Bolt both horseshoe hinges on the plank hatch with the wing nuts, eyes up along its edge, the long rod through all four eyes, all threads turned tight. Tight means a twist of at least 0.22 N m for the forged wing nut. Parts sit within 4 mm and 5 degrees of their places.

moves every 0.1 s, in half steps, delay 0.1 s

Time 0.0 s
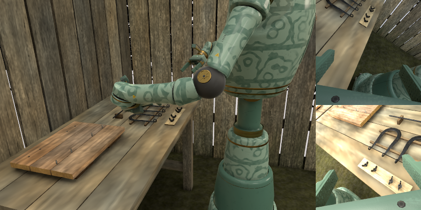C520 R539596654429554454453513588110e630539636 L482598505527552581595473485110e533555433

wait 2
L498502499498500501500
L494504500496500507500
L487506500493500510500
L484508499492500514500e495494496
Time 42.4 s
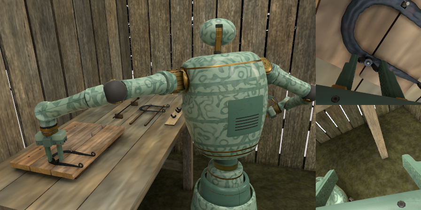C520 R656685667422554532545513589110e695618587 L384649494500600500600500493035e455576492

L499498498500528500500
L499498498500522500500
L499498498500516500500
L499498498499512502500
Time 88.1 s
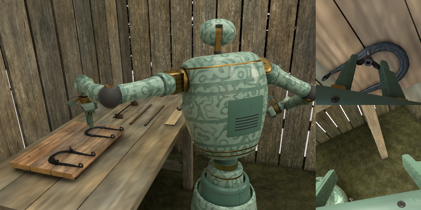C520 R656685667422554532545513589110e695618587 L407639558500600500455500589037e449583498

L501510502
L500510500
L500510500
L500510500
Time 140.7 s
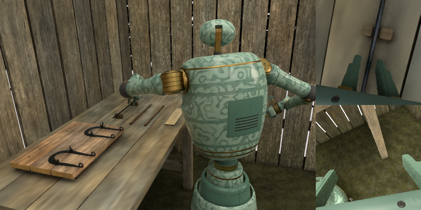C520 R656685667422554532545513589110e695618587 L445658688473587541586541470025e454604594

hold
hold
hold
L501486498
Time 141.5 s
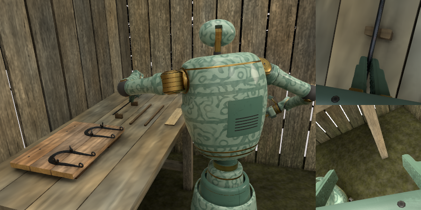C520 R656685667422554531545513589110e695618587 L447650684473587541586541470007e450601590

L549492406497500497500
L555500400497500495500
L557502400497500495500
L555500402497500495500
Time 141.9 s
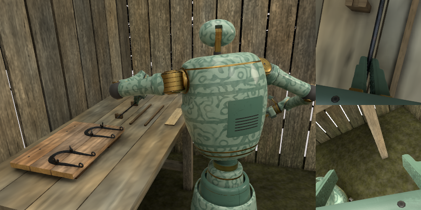C520 R656685667422554532545513589110e695618587 L457650667475588541587539470007e443600579

L555500402495500494500
L544500409
L526504420
L509506436
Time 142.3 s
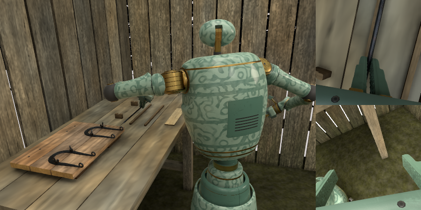C520 R656685667422554532545513589110e695618587 L467650648477589540588536470007e438599567

L497508449
L493504469
L496502486
hold
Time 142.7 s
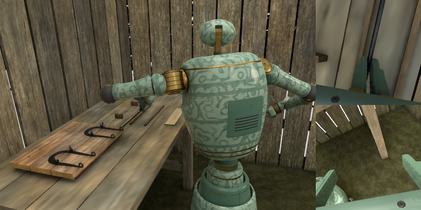C520 R656685667422554532545513589110e695618587 L467651638477589540588536470007e436599558

hold
hold
L501496498
L500496494
L499496489
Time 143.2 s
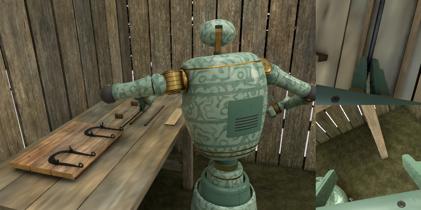C520 R656685667422554532545513589110e695618587 L467651638477589540588536470007e436598558

L497496489
L497498491
L497498489
L497498489
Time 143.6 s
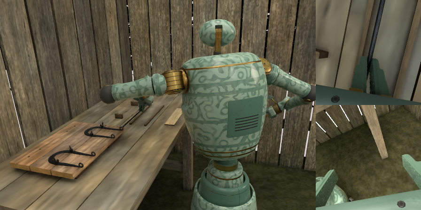C520 R656685667422554532545513589110e695618587 L466651636477589540588536470007e436598555

L497498489
L497498489
L497498489
L497498489
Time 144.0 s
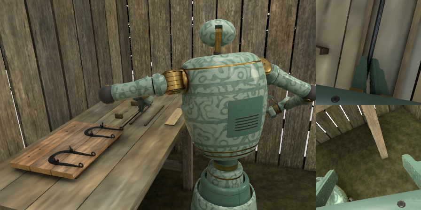C520 R656685667422554532545513589110e695618587 L465651634477589540588536470007e435597554

L497500489498500499500
L497500491
hold
hold
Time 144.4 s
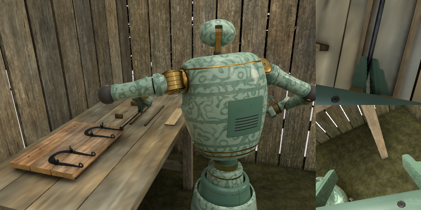C520 R656685667422554532545513589110e695618587 L465651632478589539588535469007e435597552

hold
L495498482499500498500
L488498463497500495500
L484498449496500493500
L482498442495500490500
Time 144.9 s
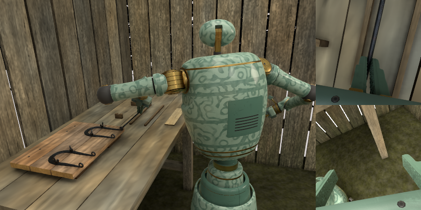C520 R656685667422554531545513589110e695618587 L464651629480590539589533469007e434596547

L480500435495500488500
L477498430495498488500
L476498426495498488500
L474498421494500486500
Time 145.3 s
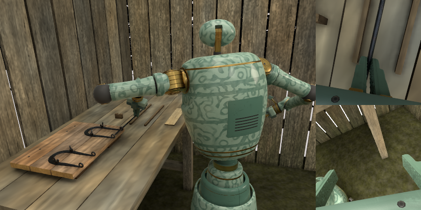C520 R656685667422554532545513589110e695618587 L459651615487592536591525468007e435589531

L474498419494500486500
L474498419494498486500e534458414
L474498421494498486500
L475498424494496486500
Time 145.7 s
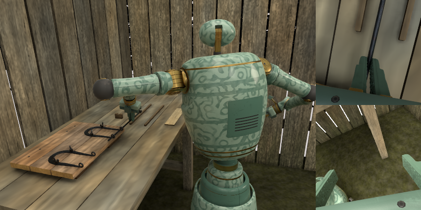C520 R656685667422554532545513589110e695618587 L453651596498595533593513467007e443577508

L477498430495496488500
L481498440495498490500
L487498452494498492500
L492498464495498494500
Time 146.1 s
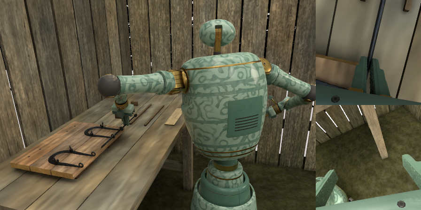C520 R656685667422554532545513589110e695618587 L448651584505595530594505467007e449572500

L498498479
hold
L503498497
hold
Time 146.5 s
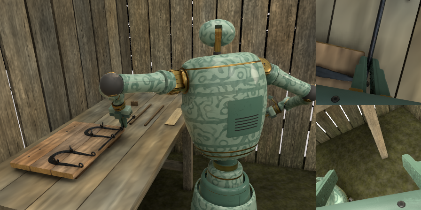C520 R656685667422554532545513589110e695618587 L446651579507595529594503467007e452570497

L501498498
hold
hold
L502498501
L502498501502500501527
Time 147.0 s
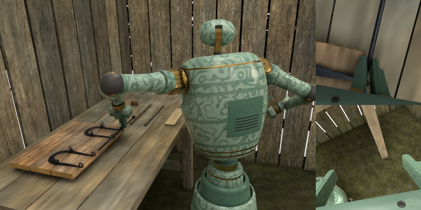C520 R656685667422554532545513589110e695618587 L446651579507595529594503467007e452570497

hold
hold
hold
L499500502
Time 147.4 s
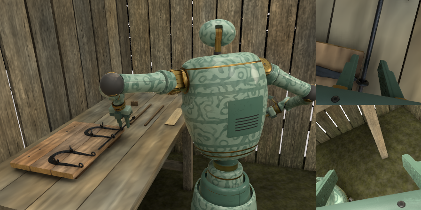C520 R656685667422554532545513589110e695618587 L447651579507595530594503467034e452570496

L507500517498500499500
L516500536
L521500556
L521500567498500499497
